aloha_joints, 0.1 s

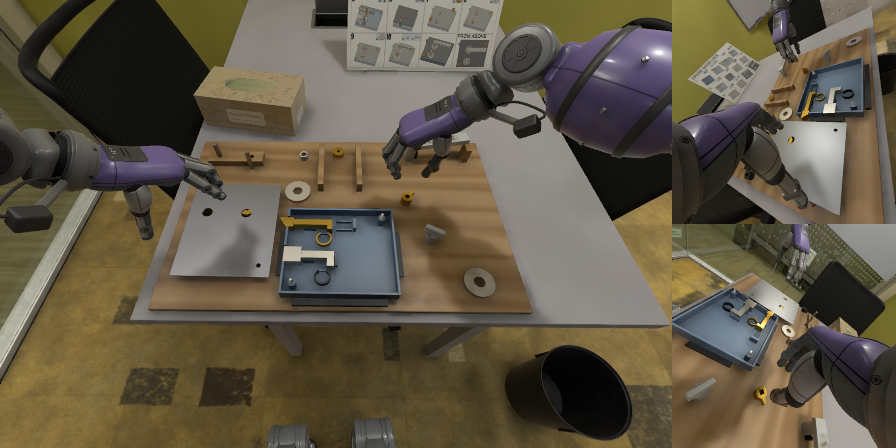R joints 102 46 -81 85 108 -61 -56, 536 -137 843, 0 0 -100, 8 100 0, 36, tips 15 21 125, 24 72 126, 7 72 125, -10 40 66. L joints 94 81 -78 124 84 -44 -9, 428 233 870, 0 0 -100, -65 76 0, 96, tips 15 12 123, 21 -106 124, 4 -106 125, -13 -107 122. Torso joints 382. Base. Head 0 58. Camera 169 0 1246, 53 0 -85, 0 -100 0
[1.640, 1.415, -1.361, 2.165, 1.470, -0.769, -0.154, 1.00, 0.015, 0.012, 0.123, 0.021, -0.106, 0.124, 0.004, -0.106, 0.125, -0.013, -0.107, 0.122, 1.774, 0.801, -1.420, 1.476, 1.889, -1.060, -0.985, 0.37, 0.015, 0.021, 0.125, 0.024, 0.072, 0.126, 0.007, 0.072, 0.125, -0.010, 0.040, 0.066, 0.382, 0.000, 0.000, 0.000, 0.001, 1.011]

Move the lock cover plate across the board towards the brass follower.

[1.640, 1.413, -1.361, 2.161, 1.472, -0.769, -0.157, 1.00, 0.015, 0.012, 0.123, 0.021, -0.106, 0.124, 0.004, -0.106, 0.125, -0.013, -0.107, 0.122, 1.775, 0.798, -1.420, 1.471, 1.889, -1.061, -0.987, 0.37, 0.015, 0.021, 0.125, 0.024, 0.071, 0.126, 0.007, 0.072, 0.125, -0.010, 0.040, 0.066, 0.382, 0.011, 0.000, 0.071, 0.002, 1.010]
